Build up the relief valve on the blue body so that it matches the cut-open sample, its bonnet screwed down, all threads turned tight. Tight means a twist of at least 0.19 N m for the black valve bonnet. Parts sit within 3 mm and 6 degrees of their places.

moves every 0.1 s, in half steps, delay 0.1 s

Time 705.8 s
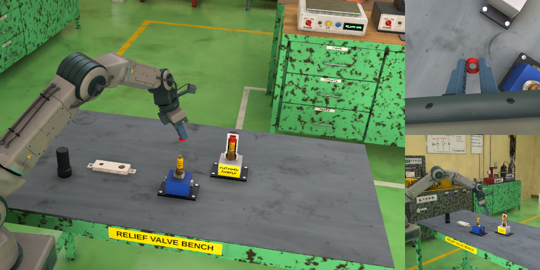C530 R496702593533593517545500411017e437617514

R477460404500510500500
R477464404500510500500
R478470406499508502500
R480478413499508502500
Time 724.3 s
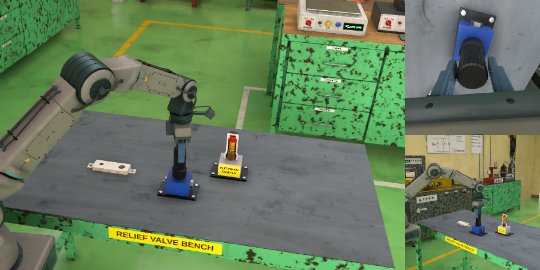C530 R495703563500600500515500401038e444611500

R500500500500500500490
R500500500500506500490
R500500500500532500490
R500500500500562500500
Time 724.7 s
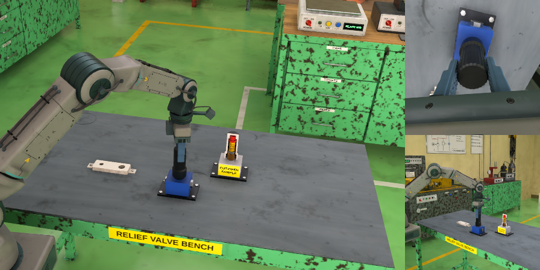C530 R495703563500600500506500400038e443611500

R500500500500586500500
R500500500500602500500
R500500500500610500500
R500500500500610500500
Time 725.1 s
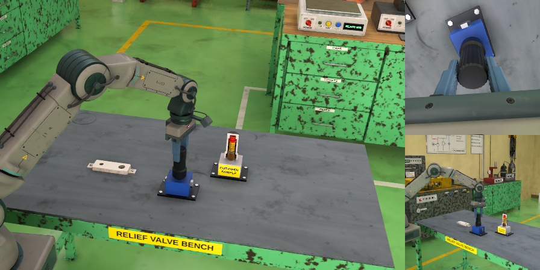C530 R495703563499600500447500415038e441610503

R502500501498610499500
R500500503498610499500
R500500503498612499500
R500500503500612500500
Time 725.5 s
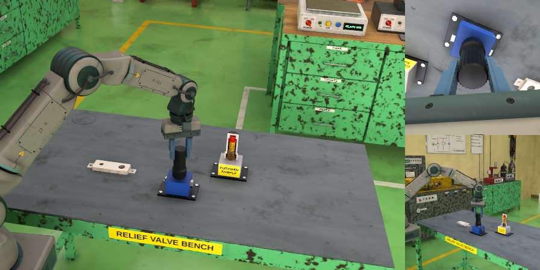C530 R495703562500600500400500491038e435610508

R502500501501610498500
R503500502501610498500
R503500502500610500500
R503500502500610500500
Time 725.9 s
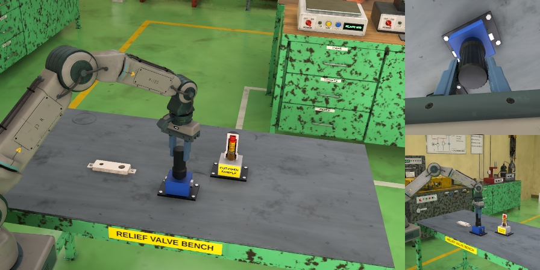C530 R495703563499600500425500566038e431611513

R503500502500610500500
R503500502500612497500
R503500502500612497500
R503500502498610499500
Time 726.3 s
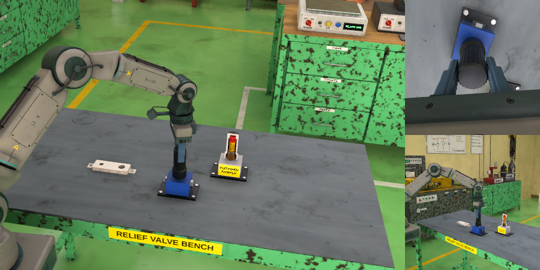C530 R495703563500600500498500600038e427612518

R503500502500610500500
R502500501500610500500
R502500501498610499500
R502500501498610499500
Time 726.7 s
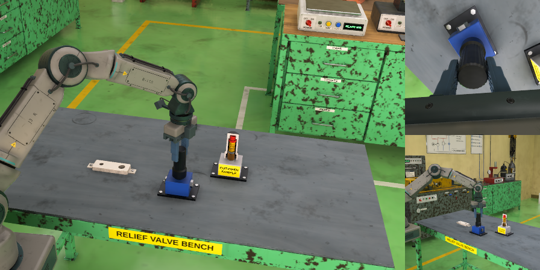C530 R495703563499600500564500577038e424614521

R502500501498612499500
R502500501500608500500
R502498501500596500500
R502498501500578500500
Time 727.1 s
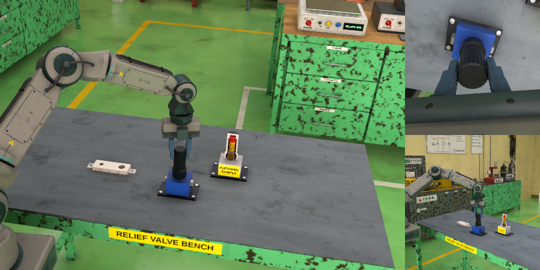C530 R495703563500600500600500500038e420617527

R502498501500546500500e490512515
hold
hold
hold
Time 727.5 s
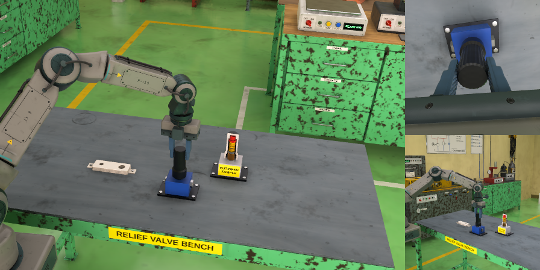C530 R495703563500600500598500479038e419619529

R500498500500500500510
hold
R500500500
hold
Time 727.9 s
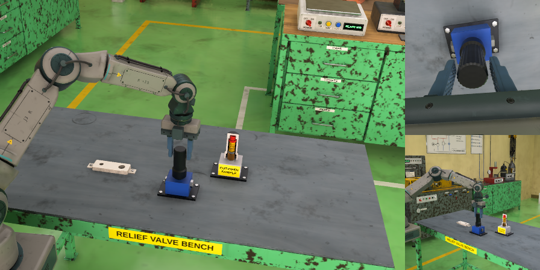C530 R495703563500600500598500479048e418619529

R500502500498482499500
R500500500498452499500
R498500499500424500500
R501500498500404500500
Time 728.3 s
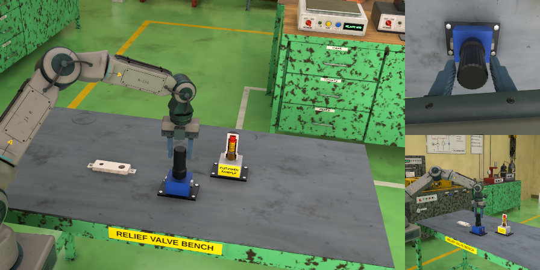C530 R495703563500600500600500502048e419618528

R501500498500394500500
R500500500499390502500
R500498500500388500500
R500498500500390500500
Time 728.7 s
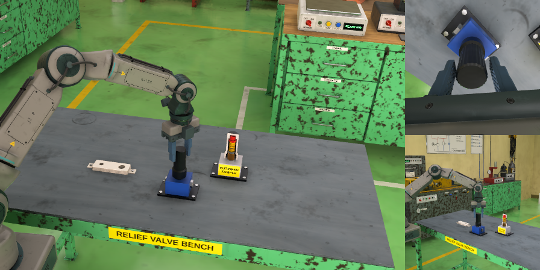C530 R495703563500600500569500572048e423615523

R498500499500390500500
R500500500500390500500
R501500498499390502500
R500500500499390502500
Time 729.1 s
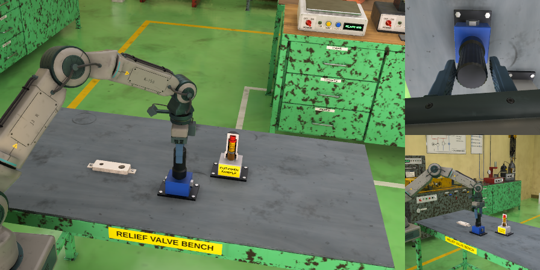C530 R495703563500600500484500599048e428612517

R500500500500390500500
R500500500500390500500
R501500498500390500500
R500500500500388500500
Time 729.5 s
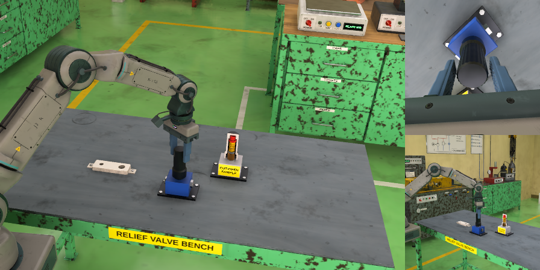C530 R495703563500600500417500556048e432610512

R498500499500388500500
R500500500500390500500
R500500500500390500500
R500500500499390502500
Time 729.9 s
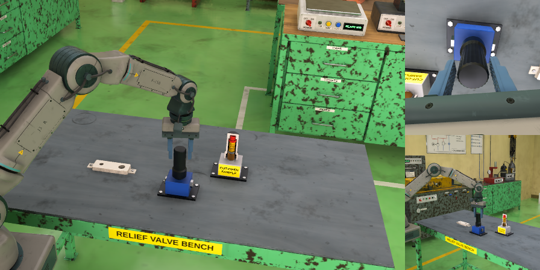C530 R495703563500600500401500487048e435610508

R500500500499390502500
R500500500500390500500
R500500500500390500500
R498500499500390500500
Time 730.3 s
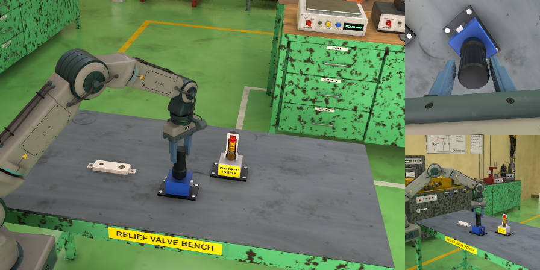C530 R495703563500600500442500419048e440610504

R500500500500398500500
R500500500502412501500
R500500500500438500500
R501500498500470500500
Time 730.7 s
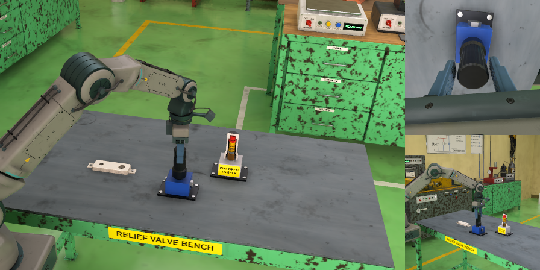C530 R495703563500600500508500400048e444611500

R500500500
hold
R500500500500502500460
R500500500500500500460
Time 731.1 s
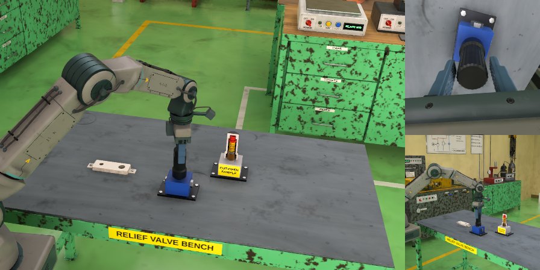C530 R495703563500600500515500401048e444611499

R500500500500500500460
hold
R500500500500518500500
R500500500500546500500
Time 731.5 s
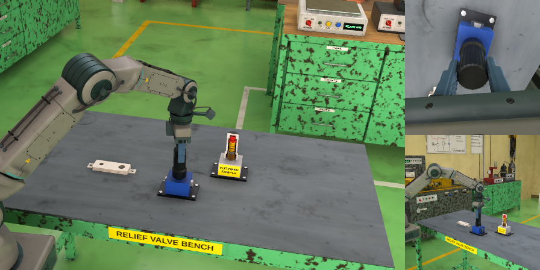C530 R495703563500600500511500401038e444611499

R500500500500576500500
R500500500500596500500
R499500502500606500500
R499500502500610500500
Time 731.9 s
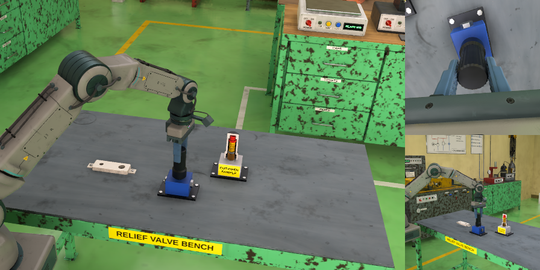C530 R495703563500600500456500410038e442610502

R499500502498610499500
R500500503498610499500
R500500503500612500500
R500500503500612500500
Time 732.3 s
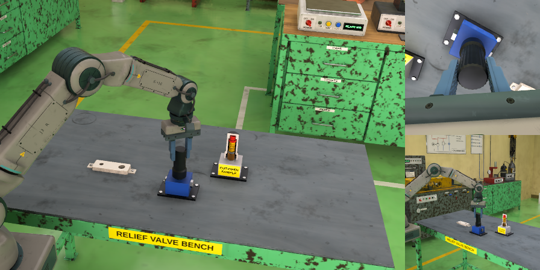C530 R495704562500600500404500470038e437610506

R500500503500610500500
R502500504500610500500
R502500504500610500500
R502500504500610500500
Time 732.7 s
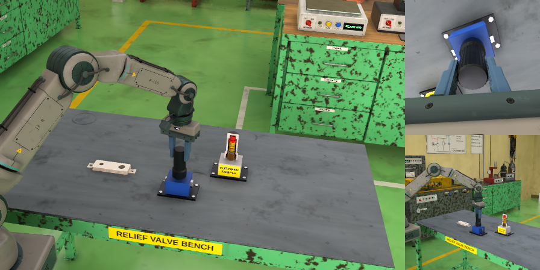C530 R495704562500600500413500550038e433610511

R503500502500610500500
R503498502500612500500e477510530
R503498502500612500500
R503498502498610499500
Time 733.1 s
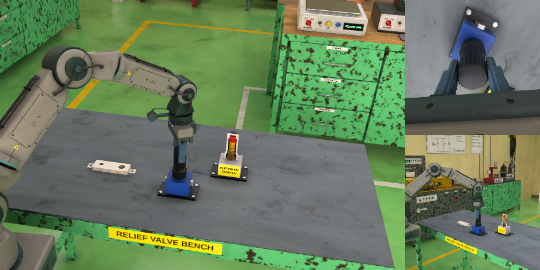C530 R495704563499600500478500597038e428611516

R503498502498610499500
R503498502498610499500
R504498501498610499500
R504498501498610499500
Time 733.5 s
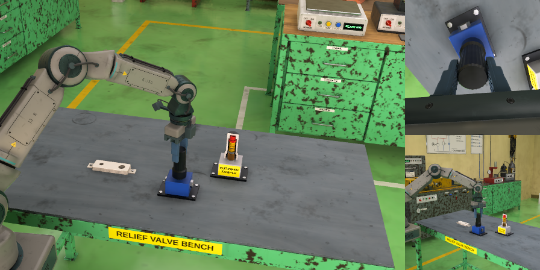C530 R495704563500600500564500577038e423614522

R503498500500612500500
R503498500500612500500
R503498500498602499500
R501498498498588499500
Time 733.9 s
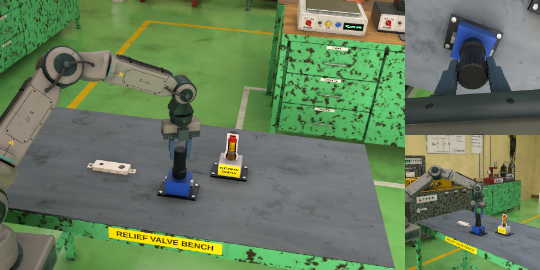C530 R495704563500600500600500508038e420617527

R500498500500562500500
R500498500500530500500
hold
hold
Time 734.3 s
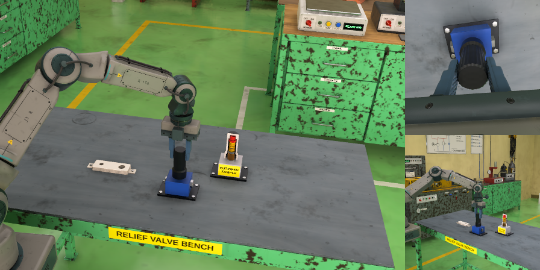C530 R495704563500600500598500479038e419619529

R500498500500500500510
hold
hold
hold
R500500500500494500500
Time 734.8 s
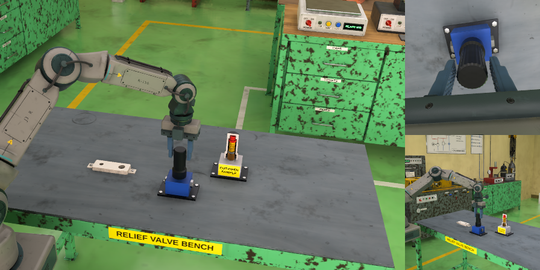C530 R495704563500600500598500479048e419619528

R500500500500468500500
R500500500500438500500
R501500498500414500500
R501500498500398500500
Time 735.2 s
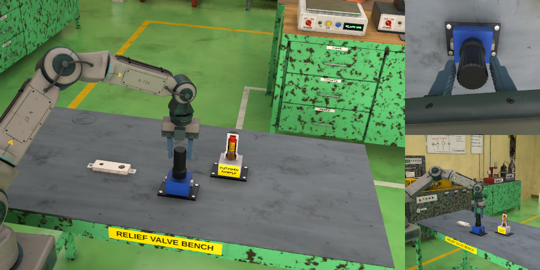C530 R495704563500600500599500510048e421617526

R498500499500390500500
R500500500500390500500
R501498498500390500500
R500500500500390500500
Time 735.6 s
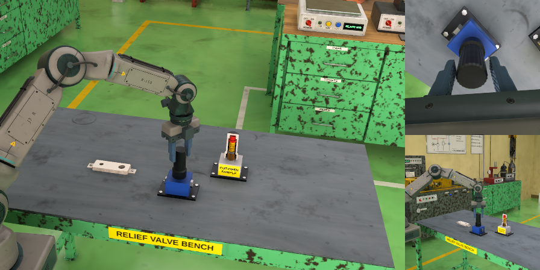C530 R495704563500600500562500579048e425614521

R500500500500390500500
R500500500500388500500
R500500500500388500500
R500498500500390500500
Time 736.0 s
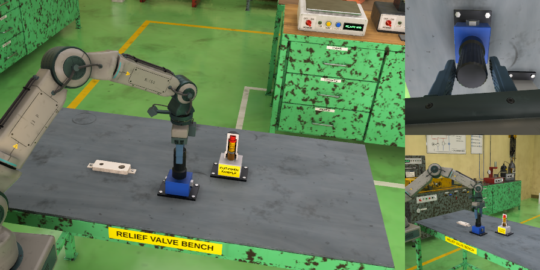C530 R495704563500600500494500600048e428612517

R500500500500390500500
R500500500500390500500
R500500497500390500500
R498500499500390500500e514498483
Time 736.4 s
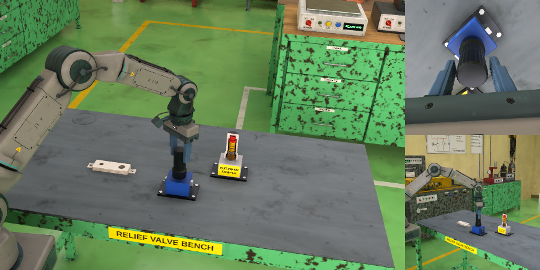C530 R495704563500600500423500564048e432611512

R500500500500390500500
R500500500500390500500
R501498498500390500500
R500500500500390500500
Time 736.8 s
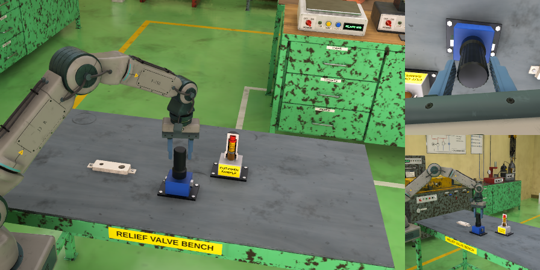C530 R495704563500600500403500477048e437610507

R499500502500388500500
R500500500500388500500
R501500498500390500500
R500500500500394500500
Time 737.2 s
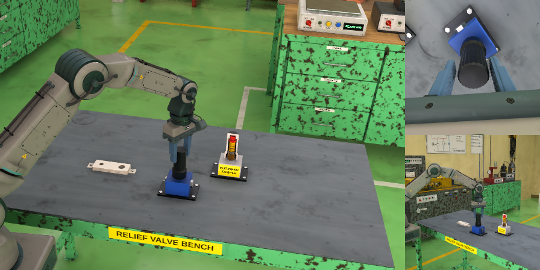C530 R495704563500600500442500419048e440610504

R500500500500404500500
R500500500500422500500
R500500500500454500500
hold
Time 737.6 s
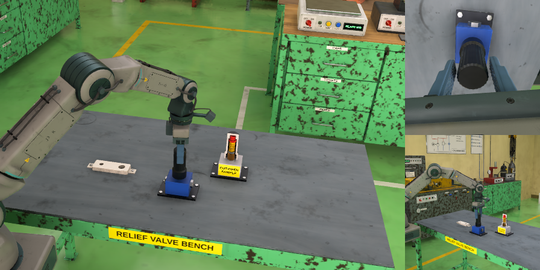C530 R496704563500600500512500401048e444611500

hold
R498502499500502500460
R498502499500500500460
R500500500500500500460
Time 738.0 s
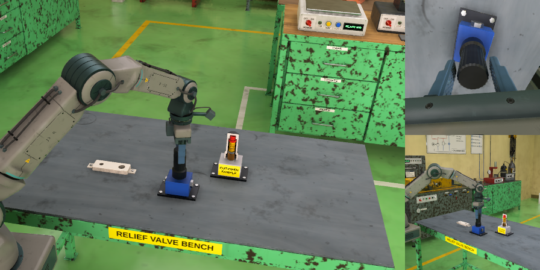C530 R495704563500600500515500401037e444611499

R500500500500500500490
R500500500500506500490
R500500500500532500490
R500500500500562500500
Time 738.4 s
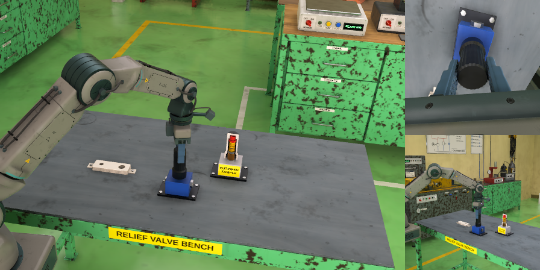C530 R495704563500600500514500401038e444611500

R500500500500586500500
R500500500500602500500
R500500500500610500500
R500498500498610499500
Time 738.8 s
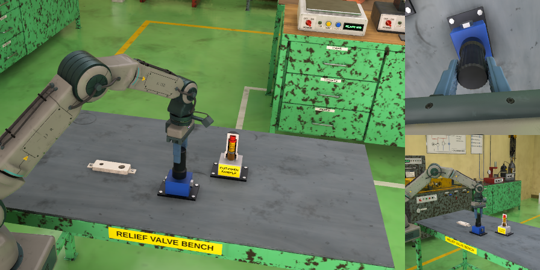C530 R495704563500600500456500410038e441611503

R502498501498610499500
R500498503500610500500
R500498503500610500500
R500498503500612500500
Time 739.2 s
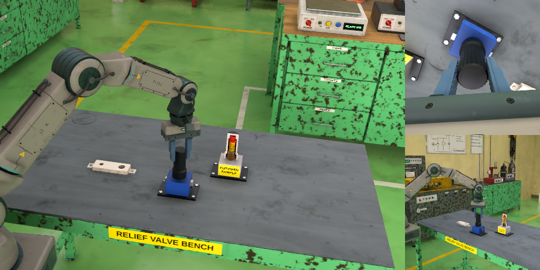C530 R495704563500600500405500470038e437610507

R502498501500612500500
R502498501500610500500
R503498502500610500500
R503498502500610500500
